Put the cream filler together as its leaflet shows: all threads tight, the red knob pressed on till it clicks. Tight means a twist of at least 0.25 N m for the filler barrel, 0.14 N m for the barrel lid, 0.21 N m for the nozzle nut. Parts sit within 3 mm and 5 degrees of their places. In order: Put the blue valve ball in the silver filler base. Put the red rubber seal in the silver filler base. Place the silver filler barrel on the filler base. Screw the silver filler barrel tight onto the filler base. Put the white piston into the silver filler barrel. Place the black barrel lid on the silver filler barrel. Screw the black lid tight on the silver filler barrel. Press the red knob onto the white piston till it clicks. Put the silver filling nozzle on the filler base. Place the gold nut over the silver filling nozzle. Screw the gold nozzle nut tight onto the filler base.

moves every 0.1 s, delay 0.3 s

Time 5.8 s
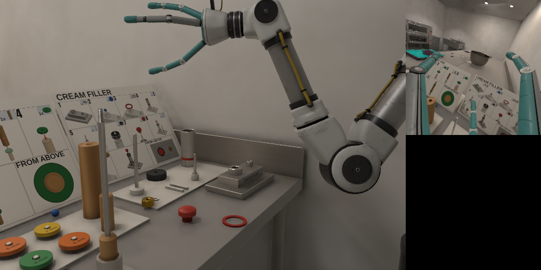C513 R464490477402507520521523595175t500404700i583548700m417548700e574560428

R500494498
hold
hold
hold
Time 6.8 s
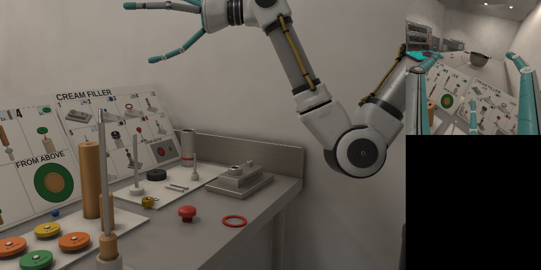C513 R464484477402507520521523595175t500404700i583548700m417548700e576552427

B502547500
B502555499
B502561499
B502565500
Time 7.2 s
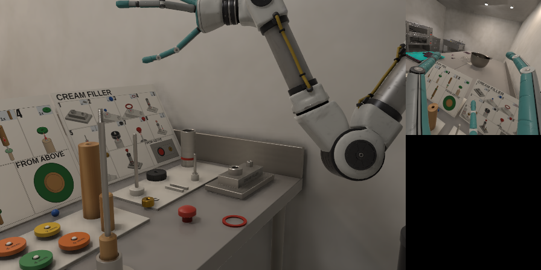C513 R460484471402507519520524595175t500404700i583548700m417548700e570551419

B502567500
B502568500
B502566499
B502563499
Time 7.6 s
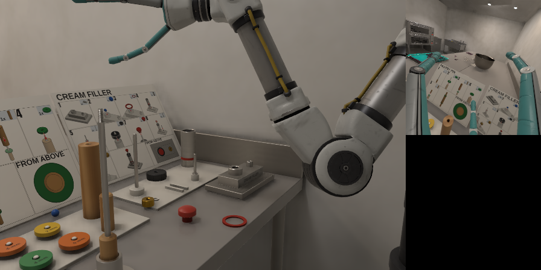C513 R443484449402507520521523595175t500404700i583548700m417548700e555551399

B502558500
B502551500
B501542500
B501532500
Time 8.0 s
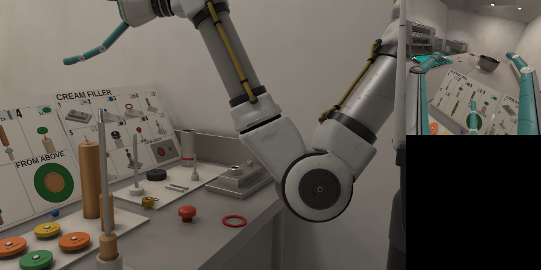C513 R427484427402507520521523595175t500404700i583548700m417548700e538552377

B501520500
B500509500
hold
hold
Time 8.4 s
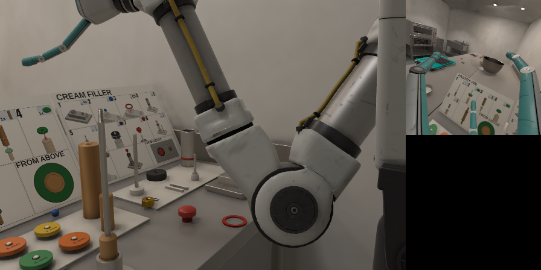C513 R415484411402507520521523595175t500404700i583548700m417548700e527552363

hold
hold
hold
hold
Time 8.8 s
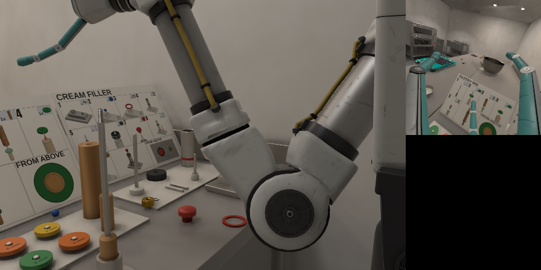C513 R415484411402507520521523595175t500404700i583548700m417548700e526552361

hold
hold
hold
R500498499501500495500t500505500i496498500m504498500e494499516
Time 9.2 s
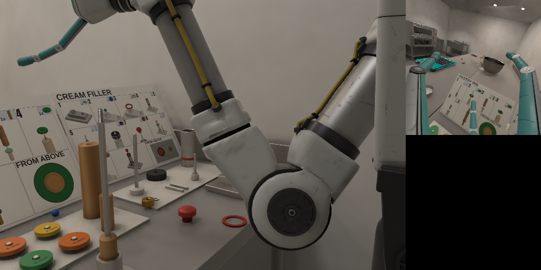C513 R415484411402507520521523595175t500404700i583548700m417548700e526552361

R499499501503500490500t500510500i491495500m509495500e488496535
R498502504505499482500t500512500i490494500m510494500e481490558
R498507508506499476500t500511500i491495500m509495500e476483574
R498511510508498471500t500511500i491495500m509495500e474474584
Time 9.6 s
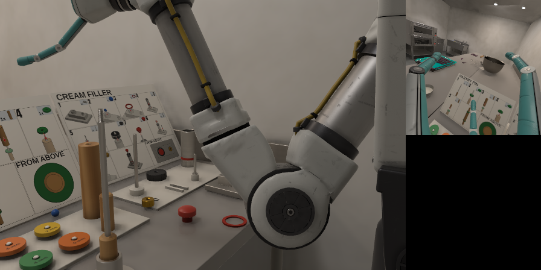C513 R415484410402509520521522595173t500407700i580546700m420546700e526552361

R498516512509498469500t500511500i491495500m509495500e475467584
R498520514510496468500t500511500i491495500m509495500e475463570
R498524515510495467500t500511500i491494500m509494500e476462553
R497529516511492466500t500511500i490494500m510494500
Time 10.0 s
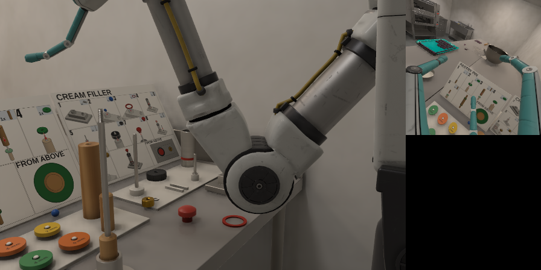C513 R414489413408535520524508597138t500425700i566538700m434538700e518545388

R496534517512489466500t500511500i490494500m510494500
R495544521514485466500t500511500i490495500m510495500
R494552524516482468500t500511500i490494500m510494500
R495560526517479471500t500511500i490494500m510494500
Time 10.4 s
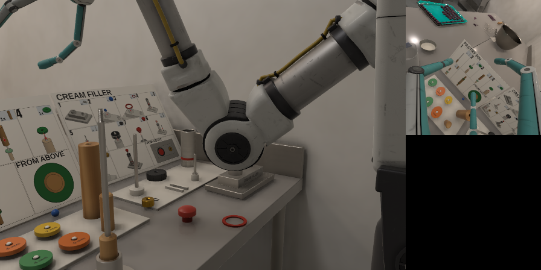C513 R414498418422559520519491598113t500438700i555531700m445531700e513537400

R495564526517478475500t500512500i490494500m510494500e513495533
R496567525516477477500t500512500i490494500m510494500e517499531
R496568525516477479500t500512500i489494500m511494500e517499528
R495569524515477479500t500512500i489494500m511494500e513496523
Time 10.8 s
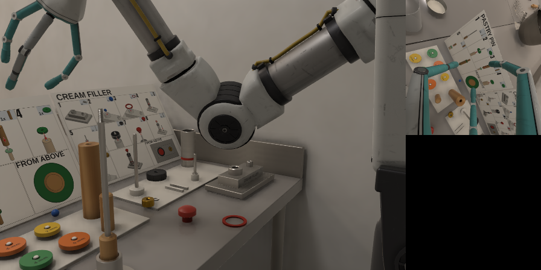C513 R413516426443580519494472596084t500453700i542524700m458524700e511530410

R495570523514478478500t500513500i489494500m511494500
R494570521512479475500t500506500i489494500m511494500
R493571520510480473500t500506500i495497500m505497500
R493570519508482471500t500501500
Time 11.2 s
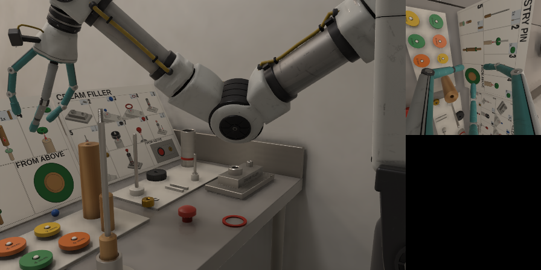C513 R412538434458588521463462585052t500469700i529517700m471517700e516529418

R494569517506484471500t500510498i491495497m509495497
R495564513504487475500t500501500i498499500m502499500
R497556510503491480500t500506498i492495498m508495498
R499543506502494488500t500497501i503502501m497502501
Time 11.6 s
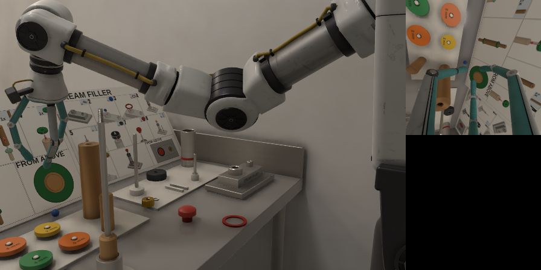C513 R412564441484596525433471569033t500478699i520511699m480512699e510522419

R501530503501497493500
R502517501t500496501
hold
hold
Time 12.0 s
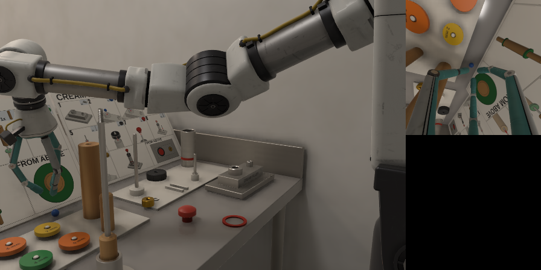C513 R412579444499597526424483562026t500480699i516510699m484510699e504517414

hold
hold
hold
hold
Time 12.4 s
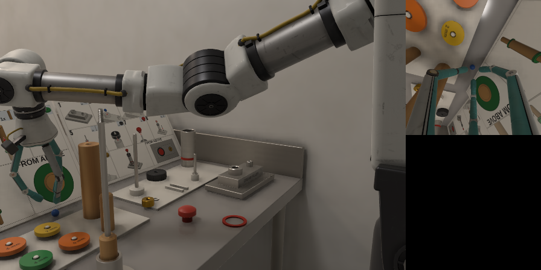C513 R412582445500597526423484562032t500477699i519511699m481511699e503516412

R500498498
R500497497
R500497496
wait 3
R502504501t500502500i499499500m501499500
R503510504t500503499i497498499m503498499
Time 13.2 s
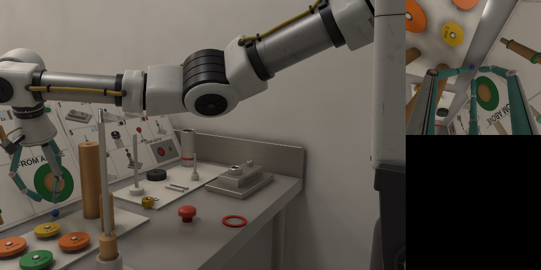C513 R412582444500597526423484562032t500477699i519511699m481511699e503516412

R504516507t500507498i491495498m509495498
R503519507t500501500i499499500m501499500
R503519505t500505499i494497498m506496498
R502518502t500497501i504502501m496502501
R501516500t500497501
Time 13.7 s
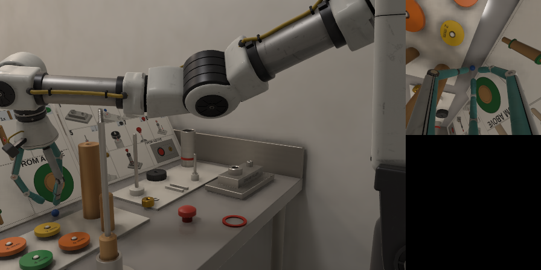C513 R412585446500597526423484562020t500483698i514508698m486508698e503517412

R501512499i505503502m495503502
R501507499
R501503499
hold
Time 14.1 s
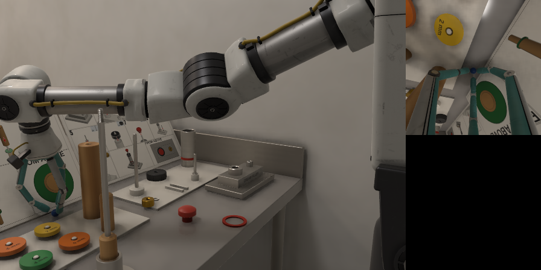C513 R413591447500597526423484562024t500481699i516509698m484509698e503518411

Rt500503500i498499500m502499500
Rt500508500i493496500m504498500
Rt500505500i496498500m504498500
Rt500505500i496498500m504498500
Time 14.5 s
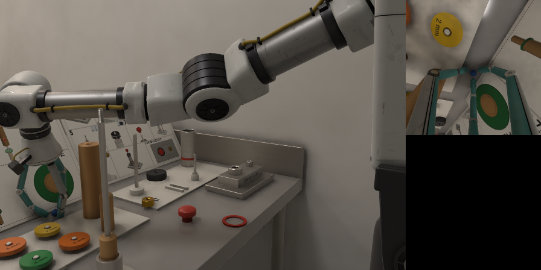C513 R413593447500597526423484562028t500480699i517510699m483510699e503518410

Rt500504500i496498500m504498500
Rm504498500
Rt500504499i494496498m506496498
Rt500509496i488493494m513492494
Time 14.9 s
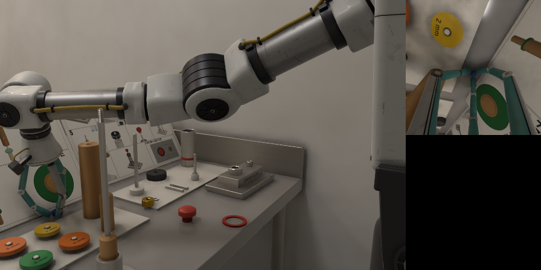C513 R413593447500597526423484562017t500486699i513508699m486508699e503518410

Rt500513494i483490492m518489492
hold
hold
hold
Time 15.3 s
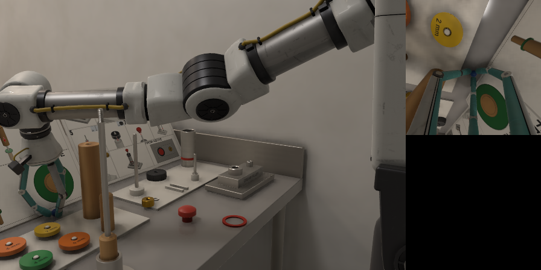C513 R413593447500597526423484562013t500488700i511507699m488507700e503518410

R500488498
R498476497e499493506
R496457495e498487509
R495443494
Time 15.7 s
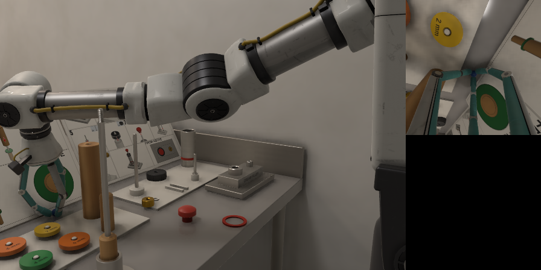C513 R413593447500597526423484562012t500489698i511506699m488507699e503518410

R495433493
R496427495500500501500
R501425499500499502500
R507425506500498503500
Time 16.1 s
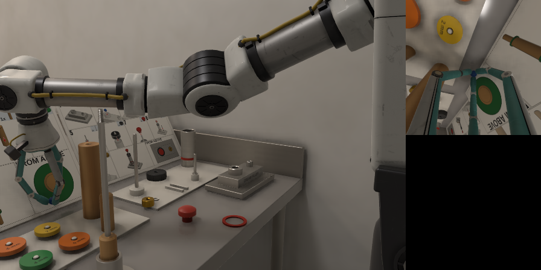C513 R412583446500597526423483562012t500489698i511506699m488507699e503516413

R517429515500496506500e515492532
R526434524500494508500e526500540
R537445533500492511500e540511548
R545456540501491513500
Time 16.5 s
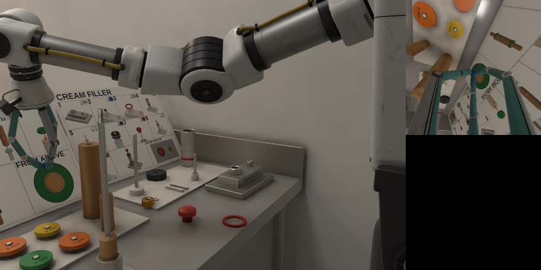C513 R411558447497597526423481561012t500489698i511506699m488507699e503510420

R551469545502490513500
R555479548503489512500
R558489548504489509500t500511496m517490492
R560496547505489507500
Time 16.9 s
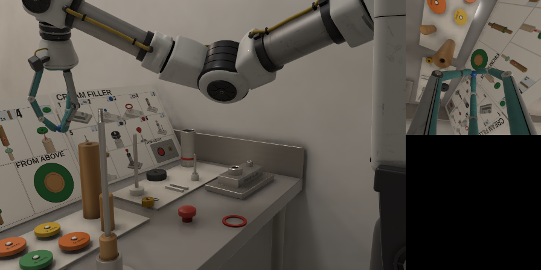C513 R419543455485596525421473555012t500489698i511506699m488507699e513513431

R561503544506490504500
R563508540506490501500
R564513535506490498500
R565516532507491496500e570506520
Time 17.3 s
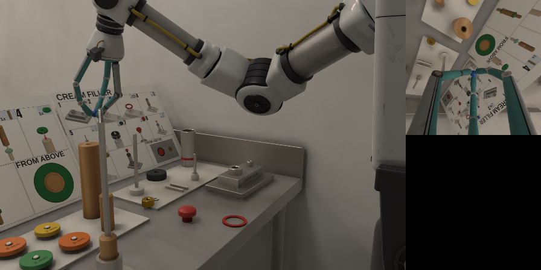C513 R436538471471592526419462545012t500489698i511506699m488507699e534521444

R565519527506492494500
R566522523506492492500
R566524518506492490500t500511497i483492493m517491493
R567526515505492489500
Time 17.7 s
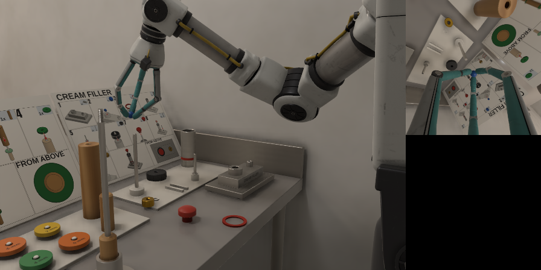C513 R455541483467590529415459533012t500489698i511506699m488507699e555525451

R567527511505492489500
R567528508504493489500
R567530504504493490500
R567531503504493491500
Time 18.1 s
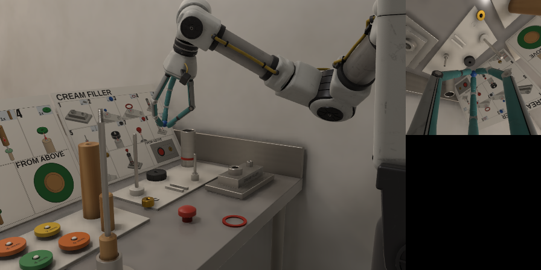C513 R479550491474591533408466522012t500488699i511506699m488507699e581525454

R567532500504492492500
R565533499504492494500
R557530498503493495500
R547527498502494497500
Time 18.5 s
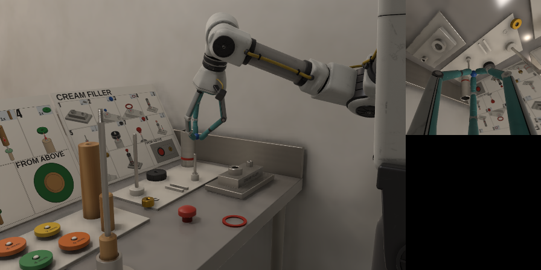C513 R500560493481592535404475513012t500488699i511506699m488507699e603521453

R532519498
R519513498501497499500
R509507498
hold
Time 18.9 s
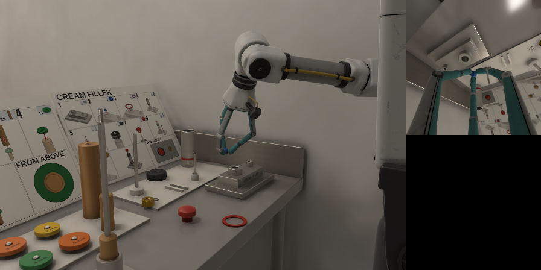C513 R517569493483591536402479506012t500488699i511506699m488507699e619515451

hold
hold
hold
R501501498
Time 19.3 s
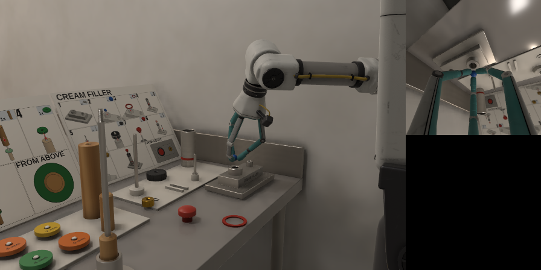C513 R522573493482591537402480503012t500488699i511506699m488507699e624511450

R502504498
R502507498
R502508498
R501508498
R501506498t500508497i487494495m513493495
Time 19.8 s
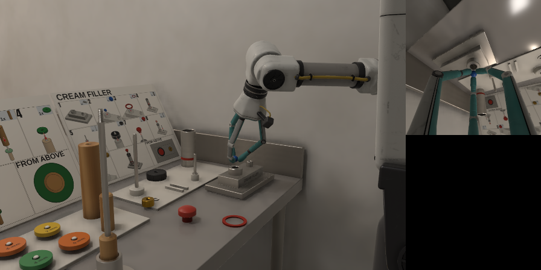C513 R522574493482591537402480503012t500488699i511506699m488507699e625511450

Rt500503499i496498498m504498498
Rt500499500i501500500m499500500
Rt500499500i501501500m499501500
Rt500498500i501501500m499501500
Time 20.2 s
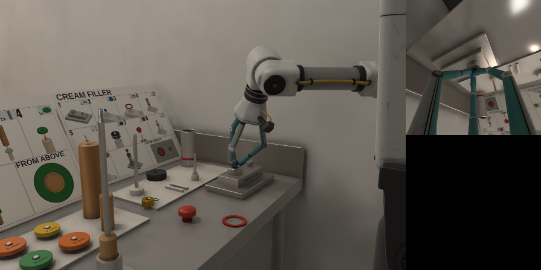C513 R522576492482591537402480503013t500488699i511506699m488507699e625512449

Rt500498500i502501500m498501500
Rt500494500i505503500m496502500
R500499499t500493500i506503500m495503500
Rt500494500
hold
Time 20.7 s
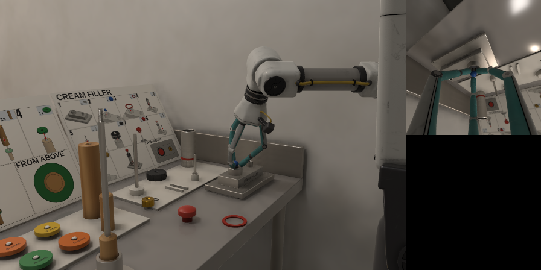C513 R523577492482591537402480503019t500485699i513508699m485509699e625512449

hold
hold
R500494496
R500489492
R499488476498500500500
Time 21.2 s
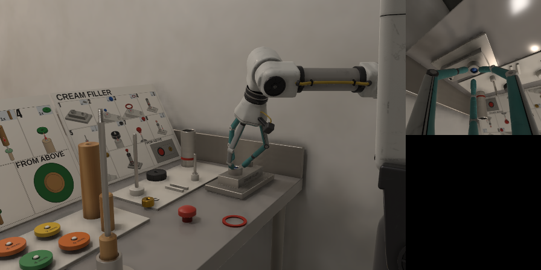C513 R523577493482591537402480503031t500478699i519511699m481511699e625512449

R497490458495499499500t500496500i504502500m497502500
R494497440495499500500t500491500i508505500m492504500
R493504430495498501500t500486500i512507500m488507500
R492510426493498500500t500484500i514508500m486508500
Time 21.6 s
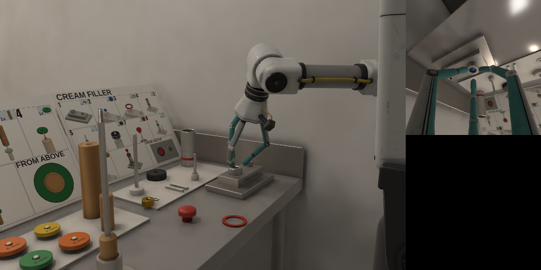C513 R522574487482592535402480503033t500477699i520511699m480512699e625512449

R492514426489499497500t500488500i511506500m489506500
R491516430484499492500
R490518435480499488500
R490518443479499486500
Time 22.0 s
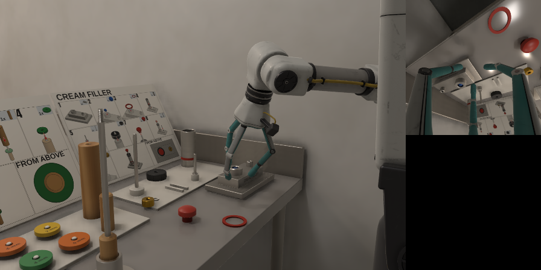C513 R520577465482594528402480503069t500459699i535520699m465520699e623518446

R491518453481499486500e463516506
R494514467486499490500e475506507
R497510480
R499505490496500497500
